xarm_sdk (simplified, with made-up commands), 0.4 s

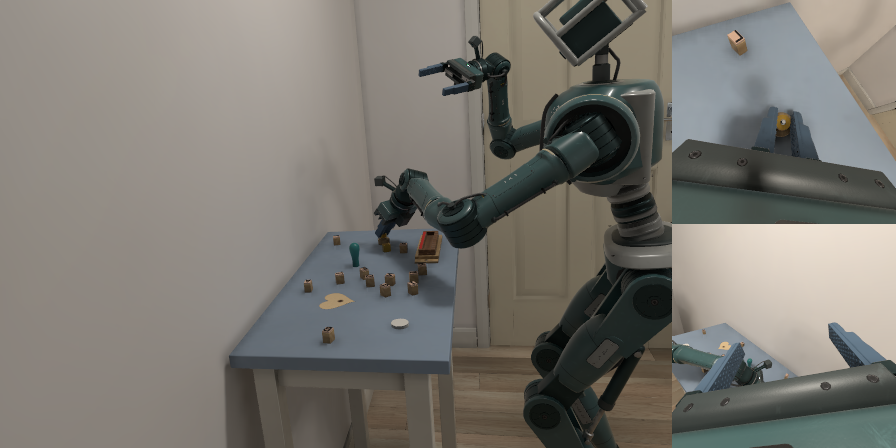R 442 -70 432, 69 71 -10, 68 -60 43, 110. L 585 49 36, 58 -31 -76, -49 -87 -1, 18. Base. Camera 51 1494 503, 41 -87 -27, -91 -40 -10
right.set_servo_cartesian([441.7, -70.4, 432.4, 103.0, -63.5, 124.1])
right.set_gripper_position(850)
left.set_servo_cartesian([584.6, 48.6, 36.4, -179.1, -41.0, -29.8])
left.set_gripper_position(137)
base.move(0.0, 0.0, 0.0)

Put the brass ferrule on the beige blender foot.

right.set_servo_cartesian([441.7, -70.5, 432.4, 103.0, -63.5, 124.2])
left.set_servo_cartesian([584.7, 48.7, 32.9, -179.1, -41.0, -29.8])
left.set_gripper_position(0)
base.move(0.0, -0.1, 0.0)
